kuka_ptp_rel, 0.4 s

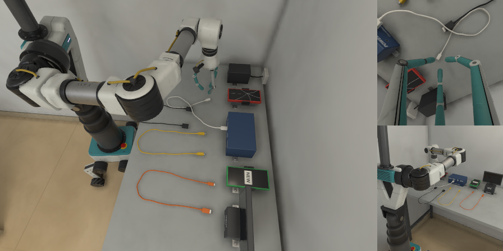R joints 107 22 -97 94 98 -87 -36, 635 -18 87, 0 0 -100, -30 95 0, 32, tips 0 -22 199, 19 11 200, -20 11 200. Torso joints 252. Base. Camera 553 -658 781, -1 54 -84, 100 -3 -3

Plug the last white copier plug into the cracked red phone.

PTP_REL {A1 -4.27, A2 -0.19, A3 -1.56, A4 -0.32, A5 -3.63, A6 3.10, A7 0.07}
